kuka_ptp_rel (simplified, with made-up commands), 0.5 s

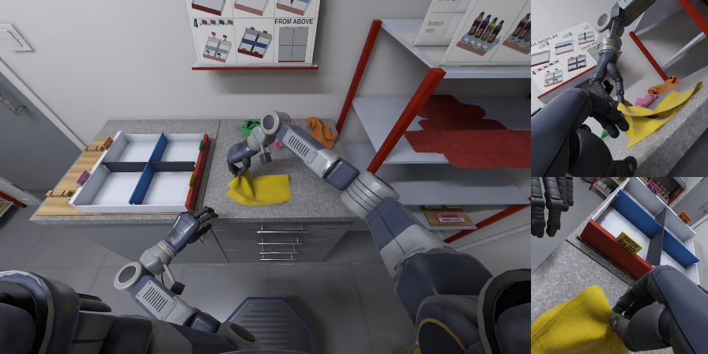R joints 1 64 -59 51 81 -70 -54, 549 90 92, 0 3 -100, 0 100 3, 0, tips 17 48 121, 17 60 126, 3 48 121, -10 43 56, -22 42 51. L joints 86 -26 -25 101 75 -95 -103, 386 179 47, 62 -44 -64, -52 37 -77, 30, tips 15 -24 124, 24 -69 126, 6 -69 125, -10 -40 66, -21 -39 60. Torso joints 651. Base. Head 0 52. Camera 109 0 635, 61 0 -79, 0 -100 0

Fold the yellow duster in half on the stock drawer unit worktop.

R: PTP_REL {A1 0.60, A2 0.80, A3 0.85, A4 -0.73, A5 0.81, A6 -1.22, A7 -1.06}
L: PTP_REL {A1 -0.01, A2 -0.03, A3 0.00, A4 0.08, A5 -0.01, A6 -0.01, A7 0.05}
L: GRIP(30.0)
